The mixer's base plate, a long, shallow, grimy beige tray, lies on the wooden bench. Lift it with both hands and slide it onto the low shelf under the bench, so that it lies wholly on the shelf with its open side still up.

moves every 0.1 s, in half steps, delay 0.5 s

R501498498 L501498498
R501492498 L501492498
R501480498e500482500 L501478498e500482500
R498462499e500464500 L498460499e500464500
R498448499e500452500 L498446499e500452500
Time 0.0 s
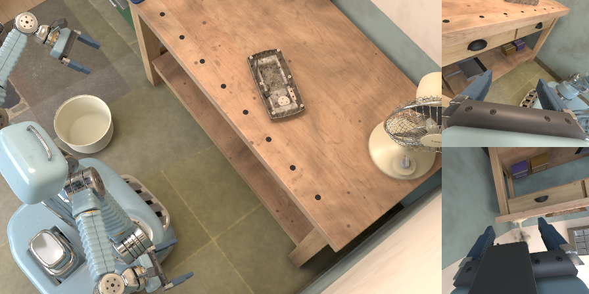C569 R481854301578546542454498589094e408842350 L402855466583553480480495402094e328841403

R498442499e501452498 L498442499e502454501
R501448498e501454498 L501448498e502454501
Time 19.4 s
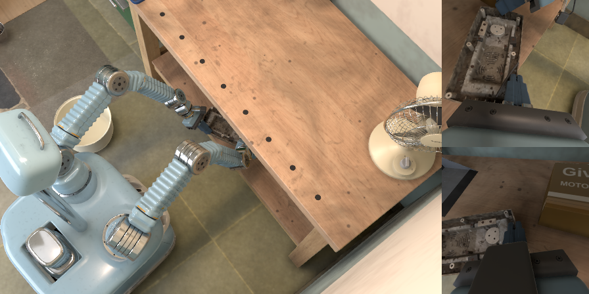C569 R549992453536562569589499454004e484889391 L499993460560573468453499411001e410889465

R528498522 L532498521
R523498516 L526498513
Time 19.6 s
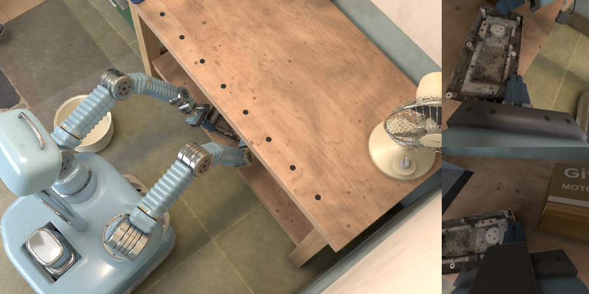C569 R553994456537563569589499454004e486894391 L502995463560573467453499412001e413894463

R512498510 L515498507
hold
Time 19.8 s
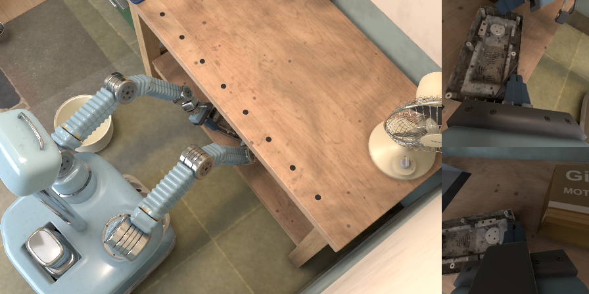C569 R556995459537562569588499453004e488899389 L506996466560573467452499412001e417899460

hold
L504498498
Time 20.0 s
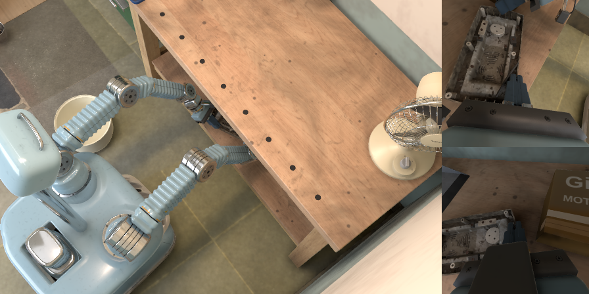C569 R559995460537563569589499453004e489901388 L508996468560573467452499412001e418900459

R503498502502502501516 L504498498502502501510
L504498498502502501508
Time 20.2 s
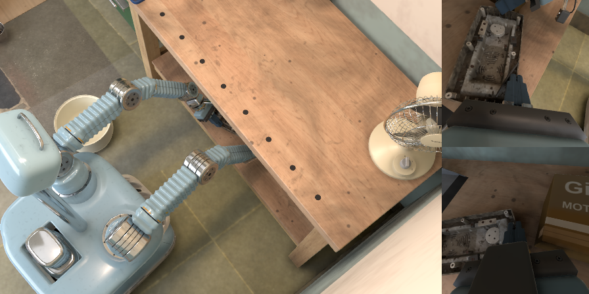C569 R561995462537563569589499454004e491904387 L510996469560573467452499412001e420903458

hold
hold
L502494497
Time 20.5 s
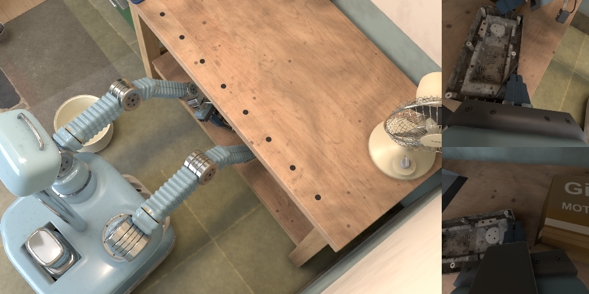C569 R561995462537563569589499454004e491904387 L510996469560573467452499412001e420903458

hold
R499496502 L502492497
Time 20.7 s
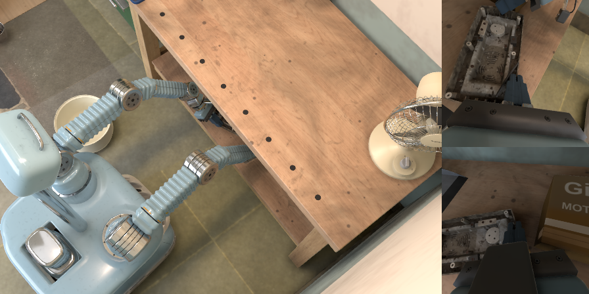C569 R561995462537563569588500453017e491904387 L510997469560573467452500412008e420904458

R497486500 L501482496
R493470499 L499468494
